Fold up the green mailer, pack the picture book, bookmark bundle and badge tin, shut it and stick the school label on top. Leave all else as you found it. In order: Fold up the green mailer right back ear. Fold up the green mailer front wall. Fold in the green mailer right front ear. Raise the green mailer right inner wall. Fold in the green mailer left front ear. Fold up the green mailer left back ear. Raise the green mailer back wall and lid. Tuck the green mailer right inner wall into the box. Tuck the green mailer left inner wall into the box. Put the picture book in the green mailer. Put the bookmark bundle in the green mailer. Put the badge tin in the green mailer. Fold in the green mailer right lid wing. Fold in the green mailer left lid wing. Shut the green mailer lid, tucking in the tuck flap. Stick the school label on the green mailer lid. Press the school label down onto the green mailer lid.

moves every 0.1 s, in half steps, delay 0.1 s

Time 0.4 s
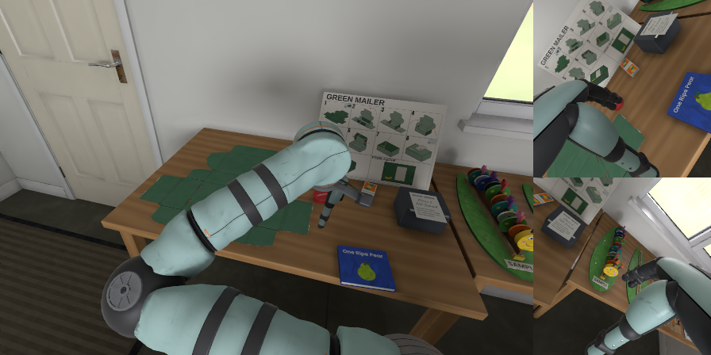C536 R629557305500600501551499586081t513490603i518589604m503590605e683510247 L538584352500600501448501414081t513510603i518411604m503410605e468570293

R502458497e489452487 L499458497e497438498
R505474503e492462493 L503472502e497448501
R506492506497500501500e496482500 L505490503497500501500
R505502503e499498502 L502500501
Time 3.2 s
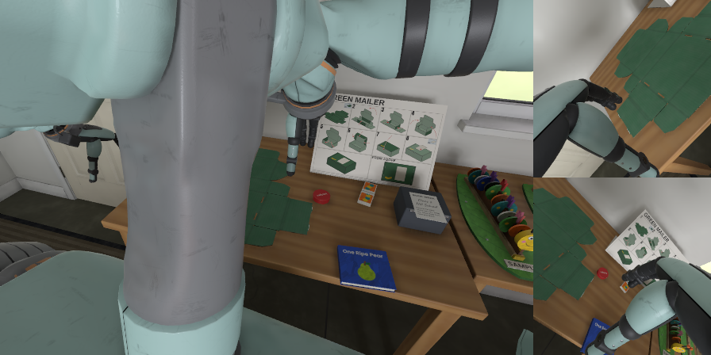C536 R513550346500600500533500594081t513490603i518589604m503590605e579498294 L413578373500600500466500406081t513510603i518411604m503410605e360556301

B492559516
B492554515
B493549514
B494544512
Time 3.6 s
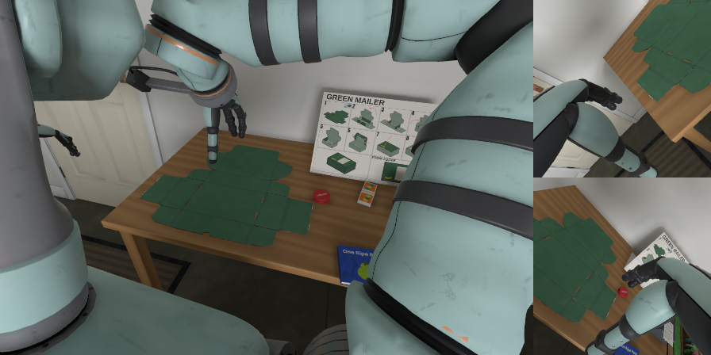C536 R483550352500600500529500596081t513490603i518589604m503590605e550498304 L382578375501600500471500404081t513510603i518411604m503410605e332556300

B495538511
B496532509
B497525507
B498518505
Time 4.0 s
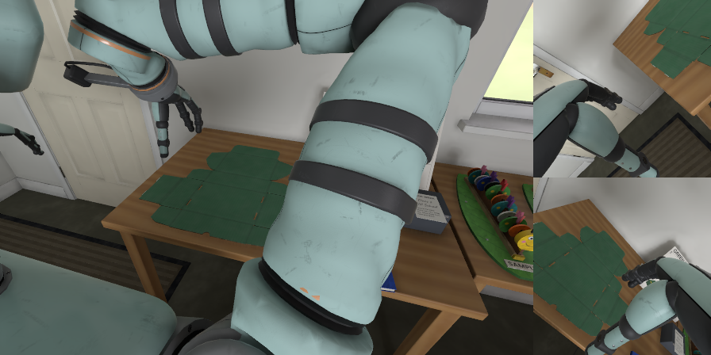C536 R462550356501600500525500597081t513490603i518589604m503590605e529498311 L361578375501600500474500403081t513510603i518411604m503410605e310556298

B499511503
hold
hold
hold
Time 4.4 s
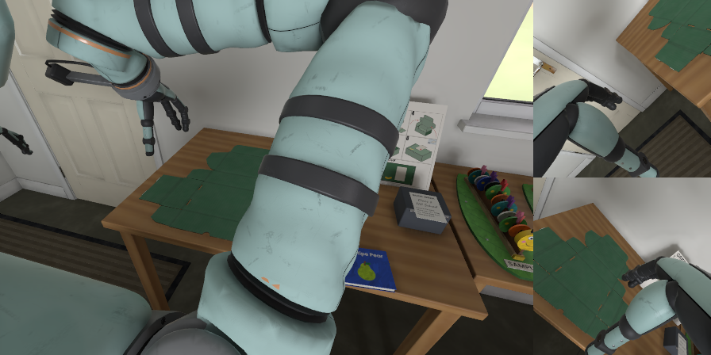C536 R459550356500600500525500597081t513490603i518589604m503590605e526498312 L358578375500600500475500403081t513510603i518411604m503410605e307556298

R499498497
R494500499497502505500
R492504498492504514500
R490510497486508524500
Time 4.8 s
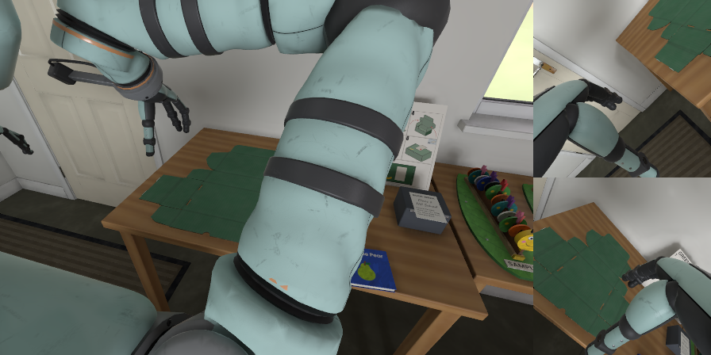C536 R459550356497600498526502597081t513490603i518589604m503590605e525499312 L358577375500600500475500403081t513510603i518411604m503410605e307556298

R489514499481512533500e521530519
R485514498474516541500e528536520
R480512498469520551500e534548524
R478506501464526560500e543560525
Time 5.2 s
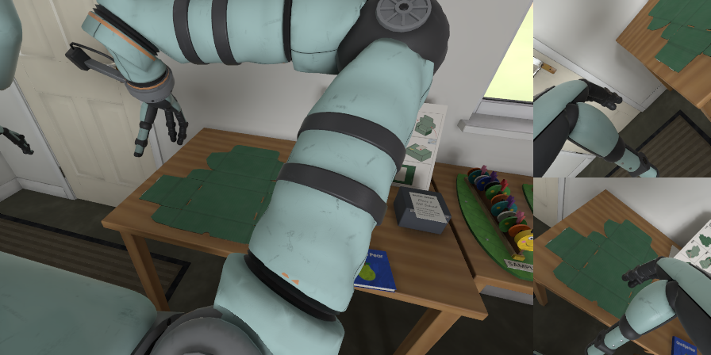C536 R454553356470594483532527591081t513490603i518589604m503590605e530505316 L358577375500600500475500403081t513510603i518411604m503410605e307556298

R482498508458534566500e546570524
R488490516449540572500e547580522
R497480526441546579500e555588513
R511468541435554585500
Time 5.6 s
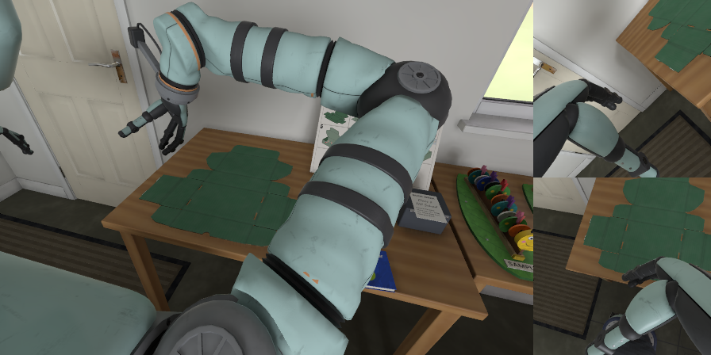C536 R449552358423556471528571564081t513490603i518589604m503590605e540520321 L358577375500600500475500403081t513510603i518411604m503410605e307556298

R534460558429560588500
R563458575421566591500
R599464593414570594500
R637476606409572598500
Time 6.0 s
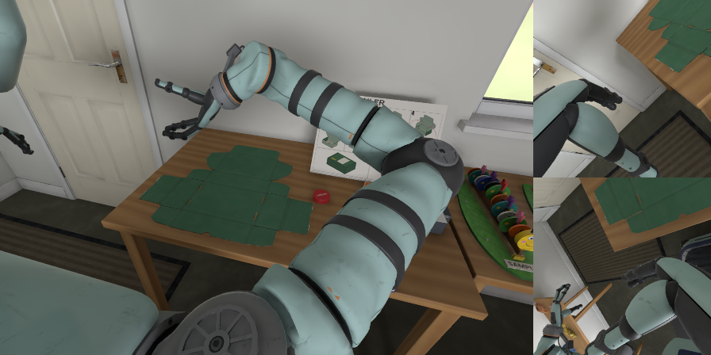C536 R458541375401484505485599507081t513490603i518589604m503590605e553541320 L358577375500600500475500403081t513510603i518411604m503410605e307557298

R676494615405576607500
R693504622403576617500
R669500624410570621500e510564478
R620502624419562617500e486540513
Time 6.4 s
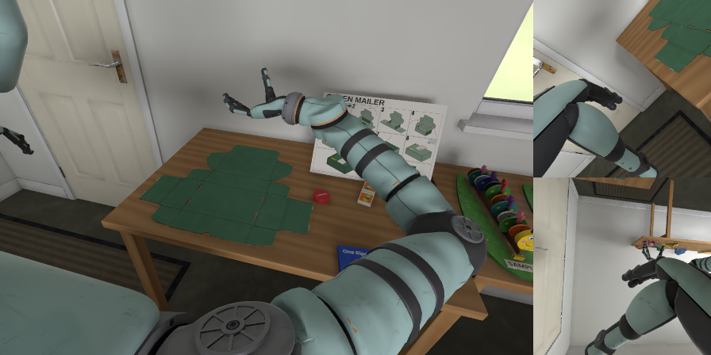C536 R497539404457452577413544479081t513490603i518589604m503590605e563562309 L358577375500600500475500403081t513510603i518411604m503410605e307557298

R580522617421556609500e469530538
R561556604420550604500e463526545
R544588585416548599500e460522546
R528610560413546591500
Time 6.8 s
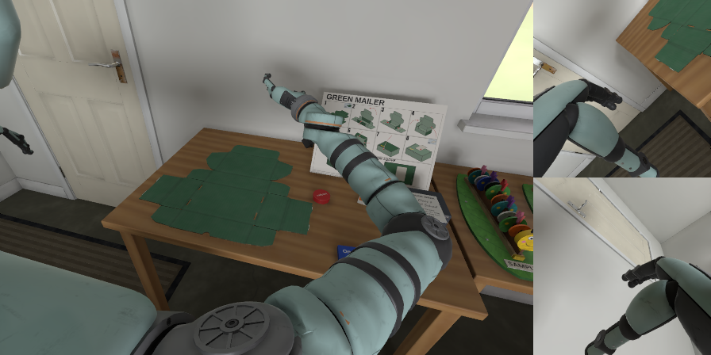C536 R517549430518502598409462518081t513490603i518589604m503590605e559569314 L358577375500600500475500403081t513510603i518411604m503410605e307556297

R515616534417542581500
R512602511425544570500e461516535
R517578494433544556500e464518530
R525560480442542545500e469514526
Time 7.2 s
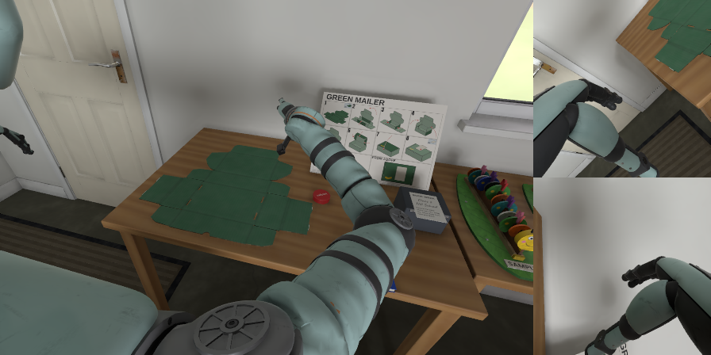C536 R522576435525570567454447572081t513490603i518589604m503590605e551572322 L358577375500600500475500403081t513510603i518411604m503410605e307556297

R528548472449540537500e472512521
R524542466453538533500e474510517
R517538462456532528500e477510517
R511534460459526523500e478510515
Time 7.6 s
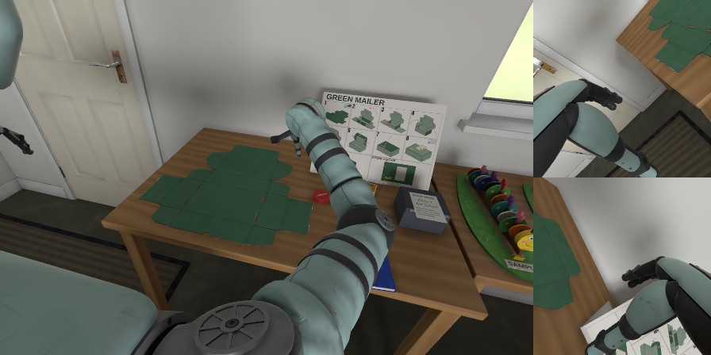C536 R527589428515595529491472596081t513490603i518589604m503590605e545576326 L358577375500600500475500403081t513510603i518411604m503410605e307556297

R507530463464522519500e479508513
R505522464469518514500e481506512
R503518467472514512500e483504509
R504514472479512509500e486504508
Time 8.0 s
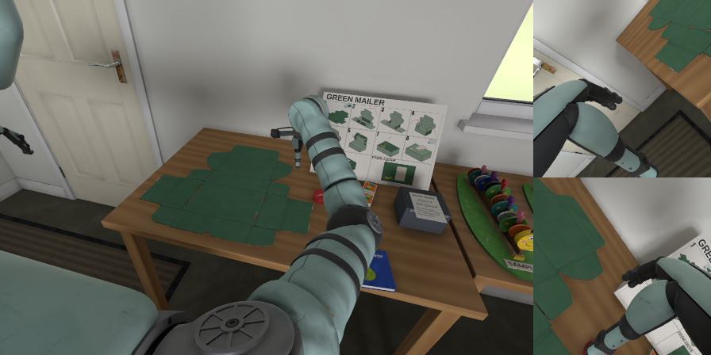C536 R528596419503600501509499600081t513490603i518589604m503590605e542578328 L358578375500600500475500403081t513510603i518411604m503410605e307556297

R503508479484508507500e489502507
R502504485488504505500e492502507
R500500491495502501500e494500506
hold
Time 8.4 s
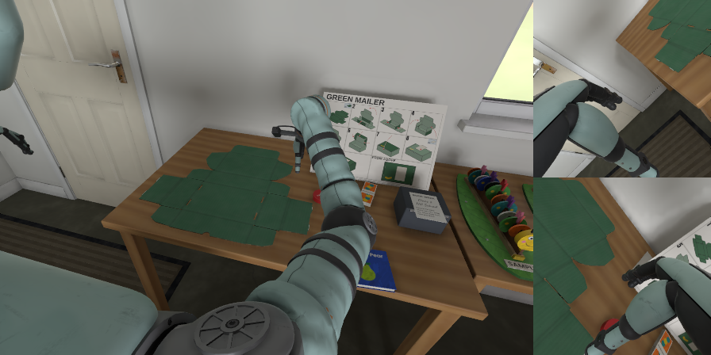C536 R528598415499599490514510599081t513490603i518589604m503590605e540579329 L358578375500600500475500403081t513510603i518411604m503410605e307556297

hold
R502496497500500500500
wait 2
R500494496
hold
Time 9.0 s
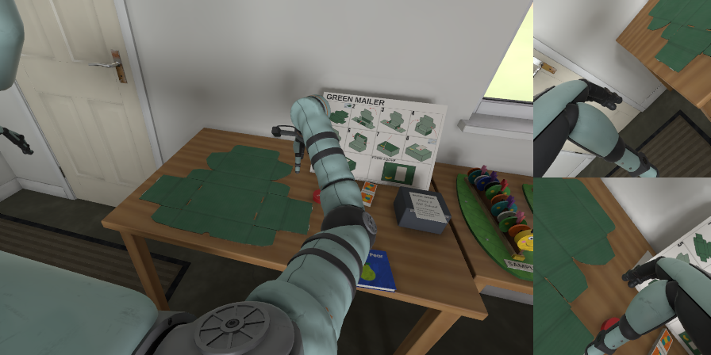C536 R528598415499599490514510598081t513490603i518589604m503590605e540579329 L358577375500600500475500403081t513510603i518411604m503410605e307556297

hold
hold
L501498498
L497500501501498498500
L491506508502496497500e500518507
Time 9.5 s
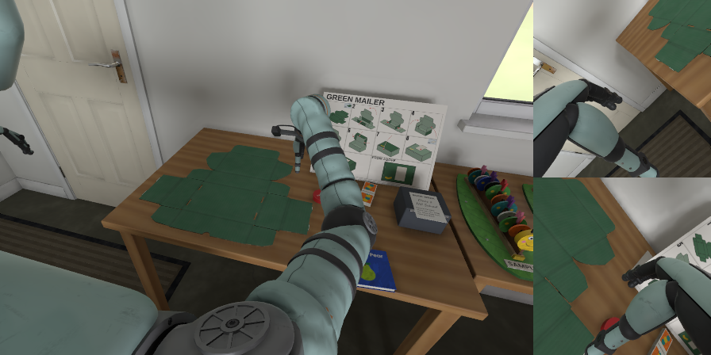C536 R528598415499599490514510598081t513490603i518589604m503590605e540579329 L358578375501600500475500403081t513510603i518411604m503410605e307556297

L486516517503494495500e500536512
L486526524502494492500e501546514
Re498504503 L488538533501492489500e506558522
L498550540502494488500e512572532
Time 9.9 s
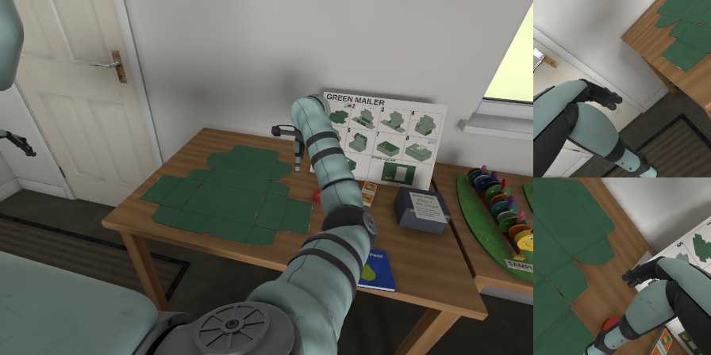C536 R528598415499599490514510598081t513490603i518589604m503590605e540579329 L355583380506600501480502402081t513510603i518411604m503410605e307563299

L513558546502496488500e518578540
L534566554501500489500e529584558
L560568560500506491500e541584574
R502498497 L589566562500514491500e553580585
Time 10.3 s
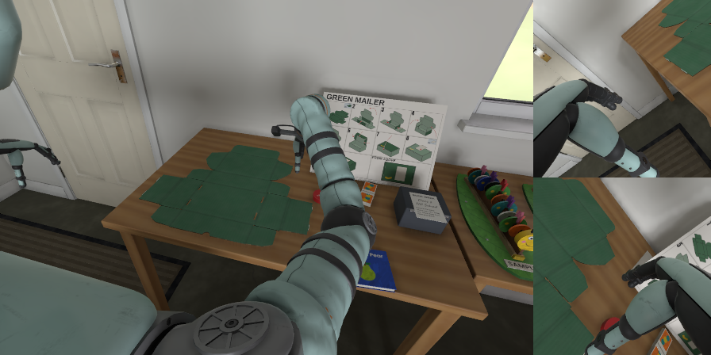C536 R528598415499599490514510598081t513490603i518589604m503590605e540579329 L360597391515599501481504402081t513510603i518411604m503410605e311580308

L616560559501520494500e564570594
L635548554503524499500e574556600
L647532545507526504500e581540599
L649518534509528508500
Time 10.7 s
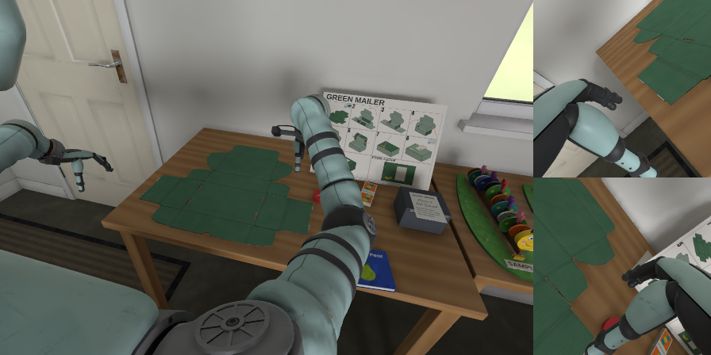C536 R528598415499599490514510598081t513490603i518589604m503590605e540579329 L386610405517599499466505406081t513510603i518411604m503410605e324595328

L639506522511528509500
L624498513513526510500e572500571
L604494507513522510500e561492558
L580492502511516509500e551492543
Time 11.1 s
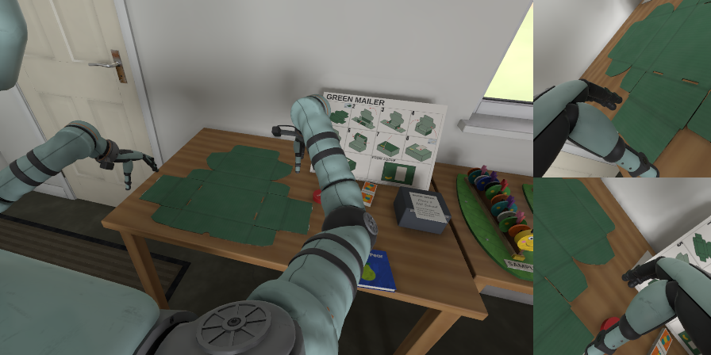C536 R528598415499599490514510598081t513490603i518589604m503590605e540579329 L417612411508600505446508416081t513510603i518411604m503410605e344597349

L551492499508512507500e535494527
L524494498e518498513
L506496497
hold
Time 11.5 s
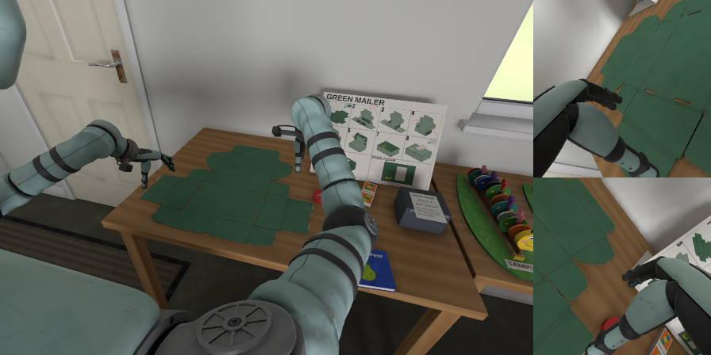C536 R528598415499599490514510598081t513490603i518589604m503590605e540579329 L424612411505600508441509420081t513510603i518411604m503410605e348596353

hold
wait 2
L498494496
hold
hold
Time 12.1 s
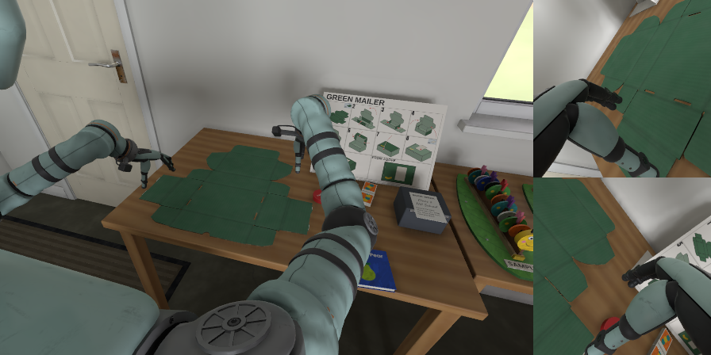C536 R528598415499599490514510598081t513490603i518589604m503590605e540579329 L424611411505600508441509420081t513510603i518411604m503410605e348596353

R499528497t500501501i500499501m500498500 L499540497t500499500i500501500m500502500
R499562497t500505501i500495501m500495500 L501576498t500493501i500507501m500507500
R499574497t500504501i500495501m500495500 L501554498t500489501i500512501m500512500
R501572498t500508501i500494500m500493500 L499516497t500492501i500509501m500512500
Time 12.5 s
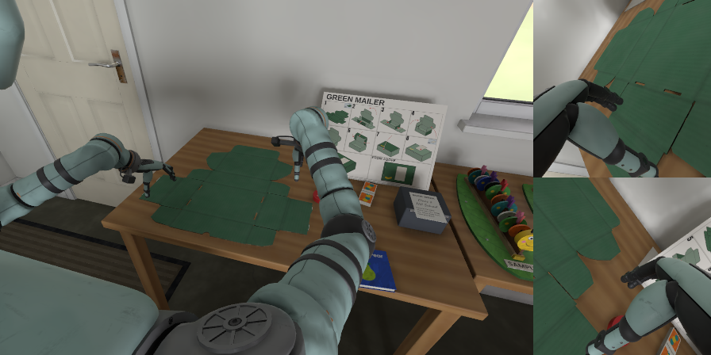C536 R528607415499599490514511598080t513493604i518584606m503587605e540582328 L424622411505600507441509420078t513506604i518416605m503415605e348600350

R500570496i500493499m500490500 Lt500494500i500505500m500505500
R500564496t500505500m500495500 Lt500495500i500504500m500504500
R499540497t500504500i500499499m500495500 Lt500499500i500499500m500501500
R499512497t500504500i500499500m500496500 L501496498t500489500i500507500m500505499
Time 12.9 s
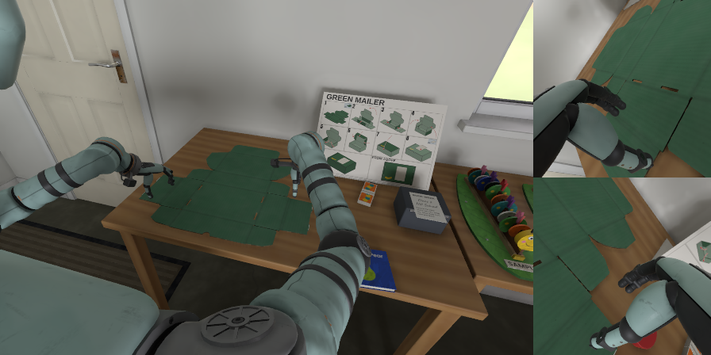C536 R528622415499599489514511598065t513499605i518576605m503578605e539590325 L424623411505600508441509420061t513498605i518424605m504424605e348601349

Rt500501500m500499500 Lt500498500i500502500m500501500
Rt500511500i500491500m500497500 Lt500489500i500507500m500504500
Rt500501500i500499500m500499500 Lt500503500i500498500m500499501
Rt500509500i500495500m500496500 Lm500499500
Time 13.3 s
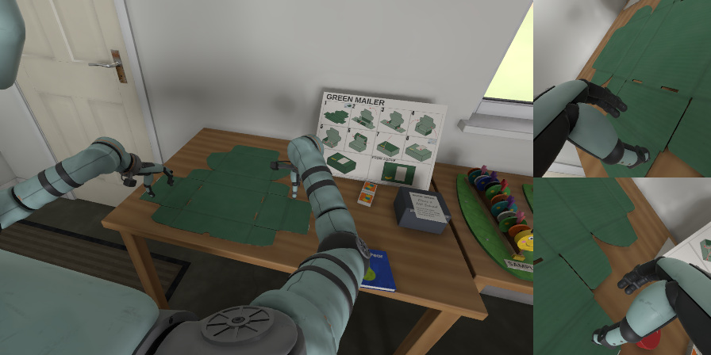C536 R528623415499599490514510598055t513506605i518572606m504575605e539591325 L424623411505600507441509420050t513491605i518429606m504427605e348601349

Rt500497500i500503500m499500500
R498496499m500501500
hold
R499496497i500502500
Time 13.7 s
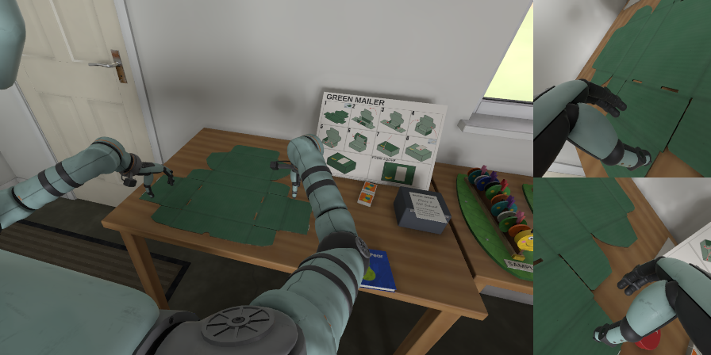C536 R528623415499599490514510598056t513505605i518573606m503574605e539590325 L424623411505600507441509420057t513495605i518426606m504425605e348601349

hold
hold
R500526496 L499526497
R499552495 L500552496
R499546495 L502548497
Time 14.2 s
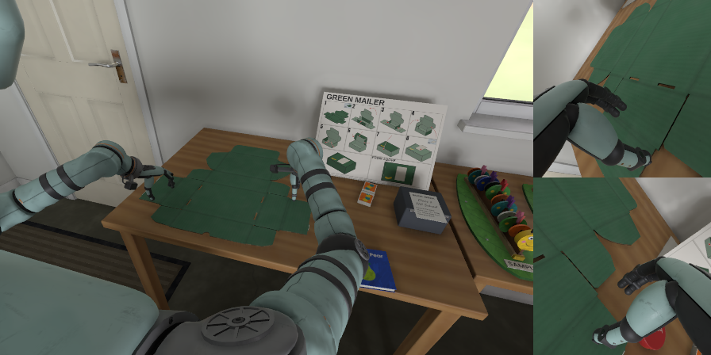C536 R528627415499599490514511598058t513504605i518575606m503575605e538591324 L424627410505600507441509420057t513496605i518426606m504425605e348602348

R497530494 L504528500
R491512492 L508512502
R486506485 L512504500
R484506468m500499500 L503504479
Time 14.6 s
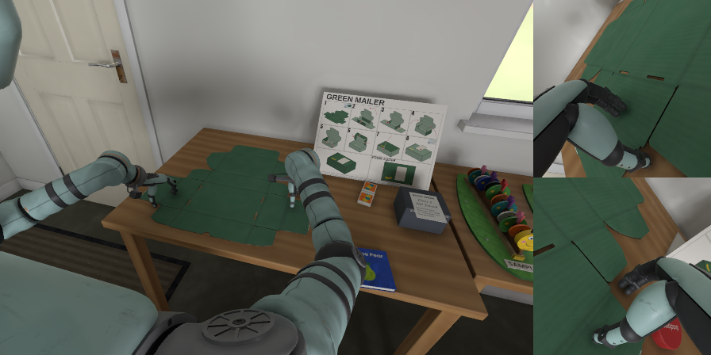C536 R526632413499600491514509599059t513504605i517576605m503576605e538595322 L425632411505600507441509420060t510498604i518426606m504425605e351606346

R483506449i501498500 L492504454
R483504437i501497500 L486504439t504501500
R485504438i501495500m500498501 L484504440t504503500
R491504460 L490504462t505505500
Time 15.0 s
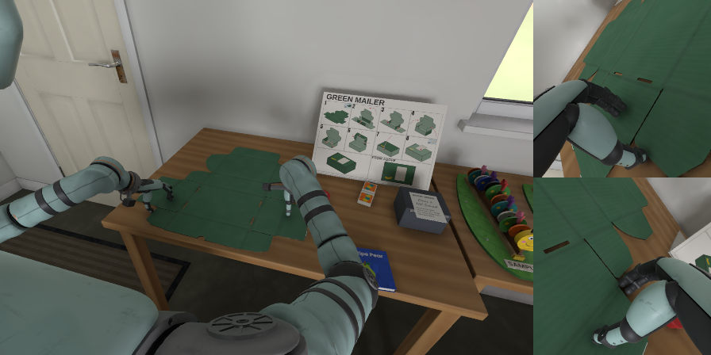C536 R523632403499600492514508599060t513504605i518577605m503576605e542600315 L423632401505600507441509420053t510492604i518426606m504425605e346607343

Ri500496500m500497501 Lt505506500
Lt505507500
Lt505507500
Rm501496501 Lt504507500
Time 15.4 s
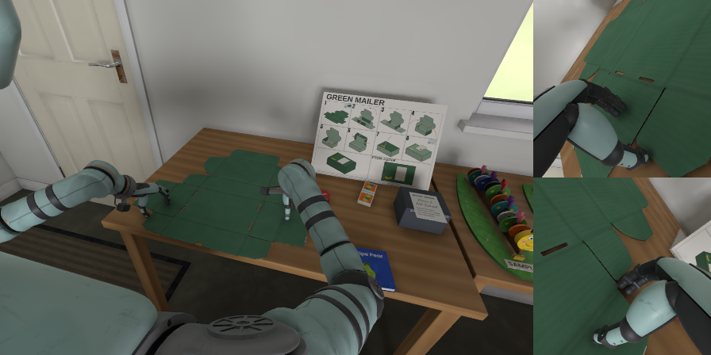C536 R523632400499600491514509599059t513504605i518574605m503576605e544602312 L422632399505600507441509420056t512494604i518426606m504425605e344607340

L500502496t504506500
hold
Rm501495501 Lt503505500
Ri500500501
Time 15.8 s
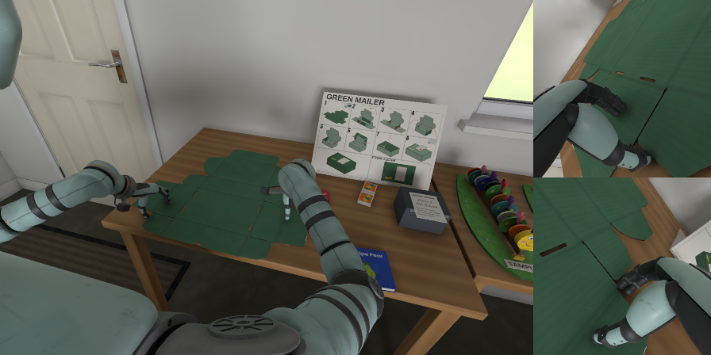C536 R523632400499600491514509599058t513504605i518573605m503576605e544602312 L422632398505600507441509420059t514497604i518426606m504425605e344607340

R500506500497502501500 L503502511501502498500t502504500
R503506506497506501500 L505502528501506498500t501503500
R502506501i501501500m500496500 L502502517
R499506490497500501500 L498502492503500499500t498496501
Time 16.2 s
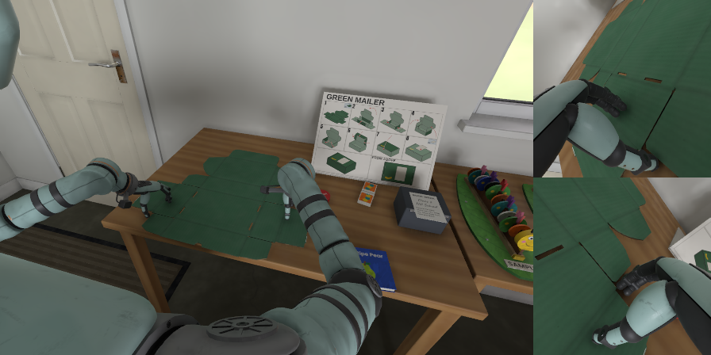C536 R523632401499600491517509598056t513504605i518572606m504573606e543601313 L423632402506600507439509421065t517503604i518426606m504425605e345606342

R496506484497496501500i500503500 L496502475503496499500t497495501
R495506481i500501500m499500501 L495504469t497496500
R496504484496498500500 L495504476t499499500
R498504492496498500500 L498504487501498498500
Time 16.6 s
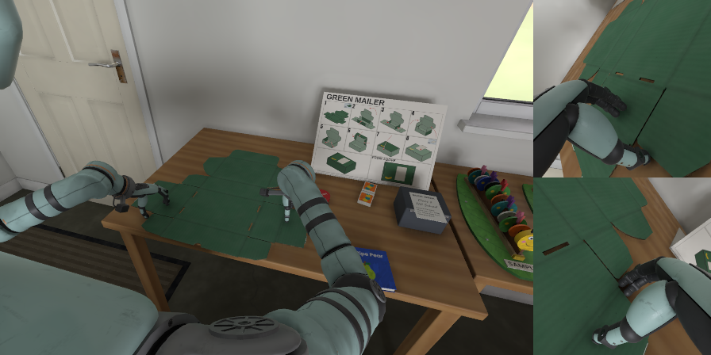C536 R522632399499600492515508599059t513504605i518577605m503573605e544602311 L422632397505600507441509420055t511493605i518426606m504425605e343607340

Ri500497500m500499500 Lt502504500
R500506496 Lt502505500
Lt503505500
Lt503505500
R503494499 L499494502t503506500
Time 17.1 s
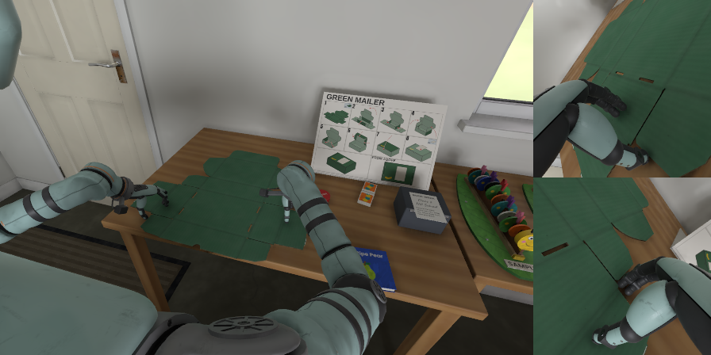C536 R522632398499600491514509599059t513504605i518575605m503575605e544602311 L422632396506600507441509420055t511493605i518426606m504425605e343607339

R507480504496502502500 L496480507500502500500t504506500
R512480511497504501500 L494480515502504501500t502503500
R514496512500506500500m500501500 L494496519503506499500t499499500
R509510508i500501500 L497510514t498498500
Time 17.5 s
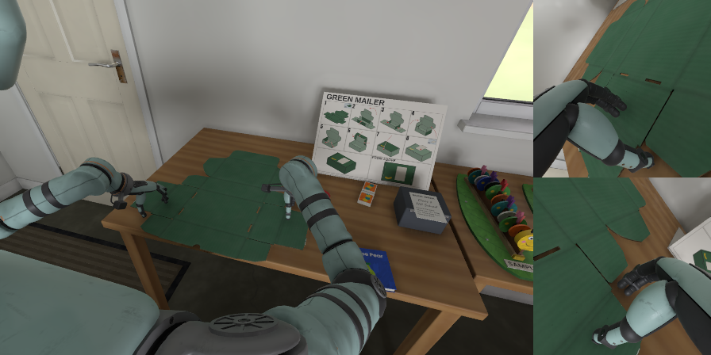C536 R524630400498599489516511598057t513504605i518574605m503573605e544601313 L421630399505600507440509421061t514499605i518426606m504425605e342605341

R503516502 L500514504
R500510500 L500510500500500500500
R499506497 Lt500498500
L501504498
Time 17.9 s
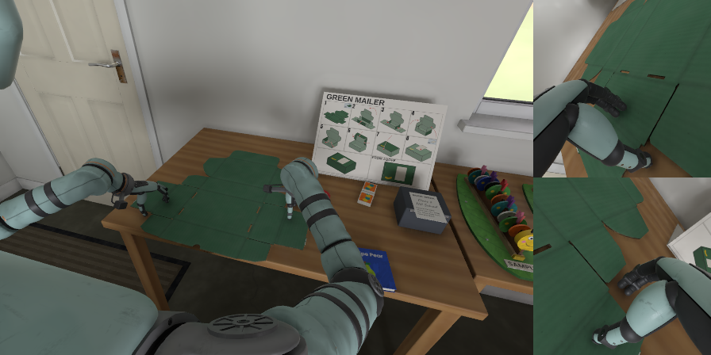C536 R525632401498600490517510598058t513504605i518574605m503574605e544601313 L421632401506600508439510422059t513497605i518426606m504425605e343606340

hold
hold
R496506495 L505504503
R489506491m501501501 L512504507e517512503
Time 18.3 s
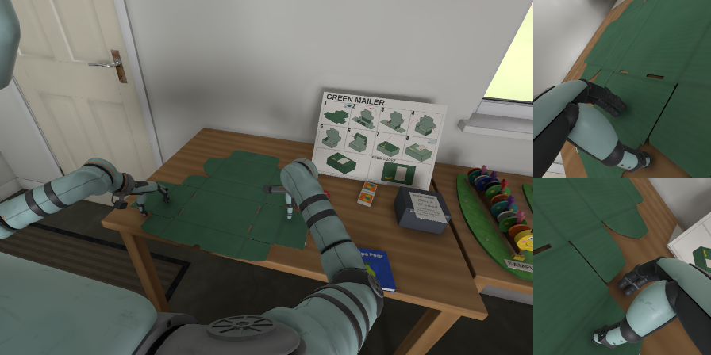C536 R525632401498600491518509598058t513504605i518575605m503574605e544601313 L421632401506600507438509422059t512497604i518426606m504425605e343606341

R485506489497498501500 L510504499500498500500t502497500e514514499
R489506487497496501500 L504502484501496498500t502494500
R494506487497496501500 L498502476501496498500t504494501
R495506485497494501500i500499500 L497502473501496498500t505496501
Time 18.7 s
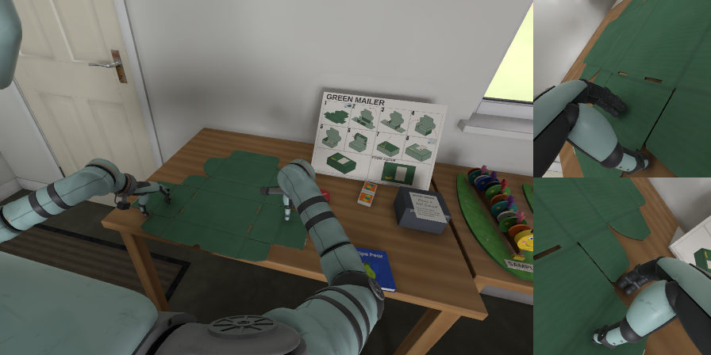C536 R523632400499600491516509598060t513504605i518575605m503577605e544602312 L422632399506600507440509421058t510496604i518426606m504425605e345607341

R495506488 L498502480
Rm501496500
Rm501495500 Lt505503500
Rm501494500 L502504497t504504500
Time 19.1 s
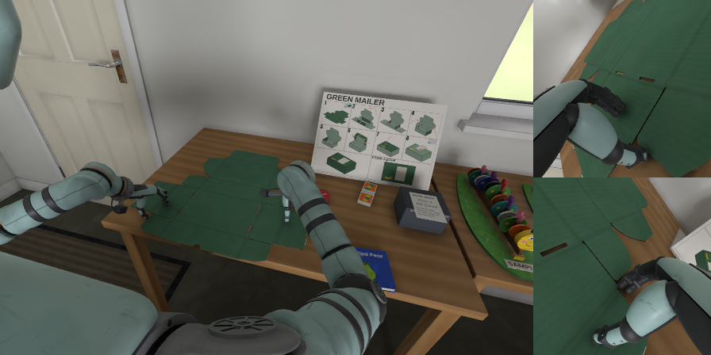C536 R522632398499600492514509599060t513504605i518575605m503578605e544602311 L422632397506600507441509420053t512491604i518426606m504425605e343608339

L502502497t504505500
R503494499m501496501 L500492500t504505500
R507480504497502501500m500497501 L499478506t504506500
R510480510497504501500m500499500 L497480514502502501500t500503500
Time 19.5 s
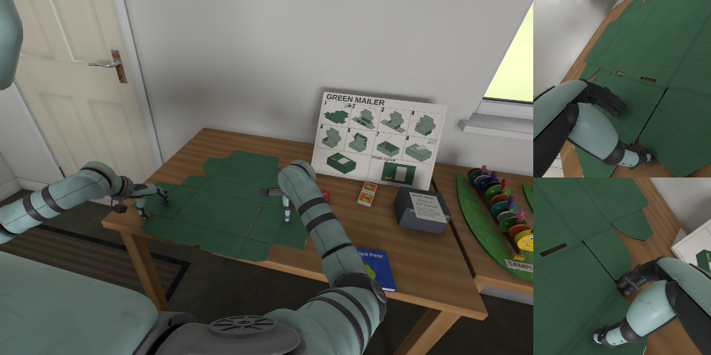C536 R523632399499600490514510598057t513504605i517575605m504573605e545602311 L422632397506600507441509420057t515495604i518426606m504425605e343608339

R512496511497504501500m499502500 L493498517502506501500t498500500
R509510508500504500500 L495510513t497499500
R503516502 L499514506
R499512497 L500512500
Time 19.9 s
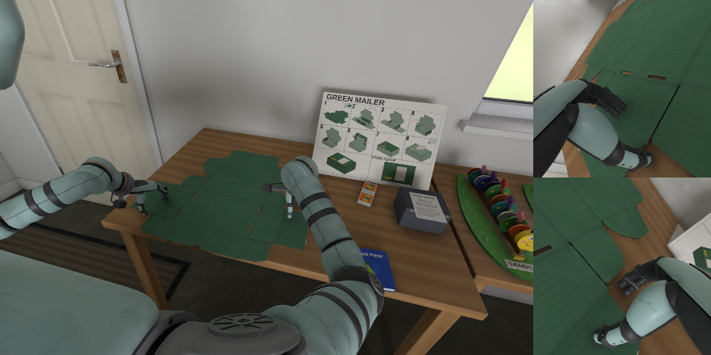C536 R525632401498599490517511598058t513504605i518574605m504574606e544601313 L421632400506600508439509422059t514497604i518426606m504425605e343606340

Rm500501500
Rm500501500
hold
hold
R499492497497498498500 L509492500500504500500
